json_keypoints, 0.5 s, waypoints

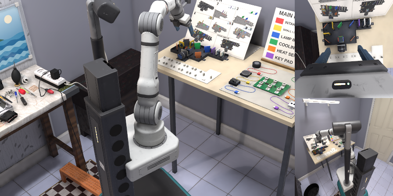R 523 323 984, 40 11 -91, 25 -97 -1, 89. Base. Camera -692 -1308 1968, 41 71 -57, 84 -54 -7
{"arm": {"points": [475.1, 310.2, 1093.9, 508.9, 376.2, 984.8, 536.3, 270.4, 984.1]}, "base": [0.0, 0.0, 0.000]}

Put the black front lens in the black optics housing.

{"arm": {"points": [473.6, 308.6, 1107.7, 505.4, 383.8, 998.4, 537.9, 258.2, 998.5]}, "base": [0.0, 0.0, -0.001]}
